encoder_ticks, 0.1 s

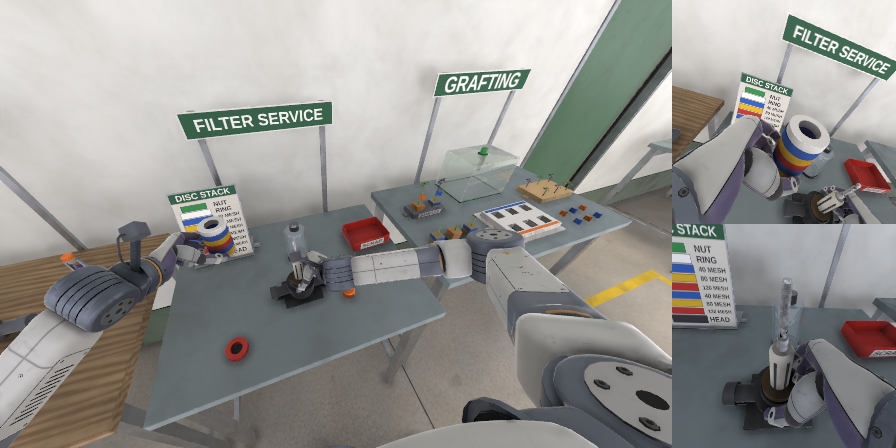R joints 62 41 -91 111 17 -59 120, 557 -69 76, 18 50 -85, 94 -34 -1, 48, tips 15 3 124, 15 90 125, 6 43 74, -10 40 66, -21 39 60. L joints 34 45 -34 125 35 -59 95, 559 107 265, 27 -77 -57, -94 -33 0, 29, tips 14 -15 124, 16 -78 126, 5 -40 64, -10 -42 57, -22 -41 51. Torso joints 728. Base. Camera 130 -28 648, 71 -26 -65, -34 -94 0
2750,2518,1015,3307,2244,1378,3416,48,15,3,124,15,90,125,6,43,74,-10,40,66,-21,39,60,2431,2560,1658,3471,2447,1373,3130,29,14,-15,124,16,-78,126,5,-40,64,-10,-42,57,-22,-41,51,728,0,0,2048

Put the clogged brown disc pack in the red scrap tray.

2749,2518,1015,3307,2243,1377,3416,49,14,2,124,15,90,125,6,44,74,-10,41,66,-21,39,60,2431,2561,1659,3471,2447,1373,3130,14,16,-38,119,18,-53,120,5,-40,64,-10,-42,56,-22,-42,51,728,0,0,2048
